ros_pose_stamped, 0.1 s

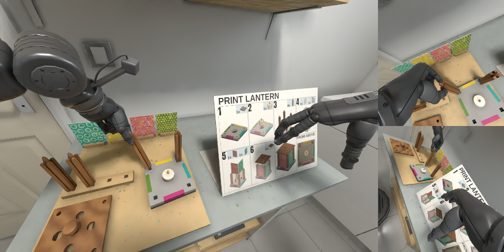R 356 -319 207, 0 0 -100, 71 71 0, 96, tips 15 -12 123, 21 106 124, 4 106 125, -13 107 122, -28 104 102. L 514 91 148, -18 -29 -94, -95 -21 24, 4, tips 16 -33 124, 16 -60 125, 7 -45 62, -10 -43 56, -22 -42 51. Base. Head -10 21. Camera 215 -18 396, 80 -17 -58, -18 -98 4
right_pose: {position: {x: 0.3560, y: -0.3186, z: 0.2067}, orientation: {x: -0.383, y: -0.924, z: 0.000, w: 0.000}}
right_gripper: {position: 0.0960}
right_thumb: {thumb_x: 0.0150, thumb_y: -0.0121, thumb_z: 0.1231}
right_index: {index_x: 0.0211, index_y: 0.1057, index_z: 0.1242}
right_middle: {middle_x: 0.0040, middle_y: 0.1063, middle_z: 0.1253}
right_ring: {ring_x: -0.0125, ring_y: 0.1067, ring_z: 0.1216}
right_little: {little_x: -0.0281, little_y: 0.1044, little_z: 0.1022}
left_pose: {position: {x: 0.5137, y: 0.0908, z: 0.1476}, orientation: {x: 0.778, y: -0.605, z: 0.019, w: 0.169}}
left_gripper: {position: 0.0042}
left_thumb: {thumb_x: 0.0165, thumb_y: -0.0332, thumb_z: 0.1236}
left_index: {index_x: 0.0164, index_y: -0.0595, index_z: 0.1250}
left_middle: {middle_x: 0.0067, middle_y: -0.0454, middle_z: 0.0624}
left_ring: {ring_x: -0.0103, ring_y: -0.0426, ring_z: 0.0556}
left_little: {little_x: -0.0219, little_y: -0.0417, little_z: 0.0510}
base: {forward: 0.0000, left: 0.0000, turn_left: 0.000}
head: {pan: -0.182, tilt: 0.370}

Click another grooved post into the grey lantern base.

right_pose: {position: {x: 0.3558, y: -0.3185, z: 0.2068}, orientation: {x: -0.383, y: -0.924, z: 0.000, w: 0.000}}
right_thumb: {thumb_x: 0.0149, thumb_y: -0.0120, thumb_z: 0.1231}
left_pose: {position: {x: 0.5150, y: 0.0926, z: 0.1461}, orientation: {x: 0.778, y: -0.606, z: 0.022, w: 0.163}}
left_gripper: {position: 0.0000}
left_thumb: {thumb_x: 0.0211, thumb_y: -0.0654, thumb_z: 0.1085}
left_index: {index_x: 0.0217, index_y: -0.0290, index_z: 0.1094}
left_middle: {middle_x: 0.0067, middle_y: -0.0454, middle_z: 0.0623}
left_ring: {ring_x: -0.0104, ring_y: -0.0428, ring_z: 0.0552}
left_little: {little_x: -0.0212, little_y: -0.0409, little_z: 0.0512}
base: {forward: 0.0001, left: 0.0000, turn_left: 0.000}
